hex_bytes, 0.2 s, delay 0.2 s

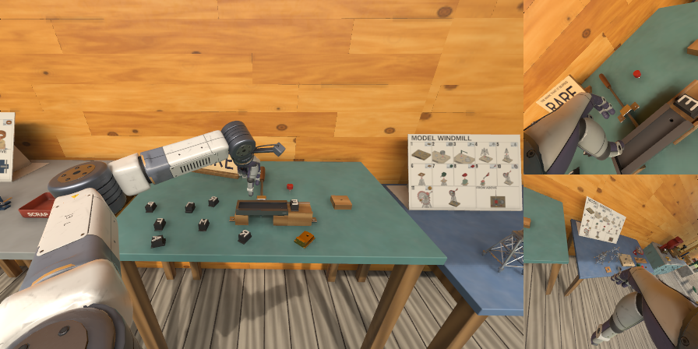R 475 149 135, 0 100 0, 67 0 74, 96, tips 15 -12 123, 21 106 124, 4 106 125, -13 107 122, -28 104 102. L -29 377 623, 0 100 0, -15 0 -99, 51, tips 15 -13 124, 24 -80 126, 7 -80 125, -10 -40 65, -21 -39 59. Head 42 28. Camera 481, 0 47 88, 100 0 0

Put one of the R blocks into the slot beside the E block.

8018008008008008000008008008008008008008008008008008008008008008005A47C48867FA8028C0777800800800800800800800800800800800800800800800800800
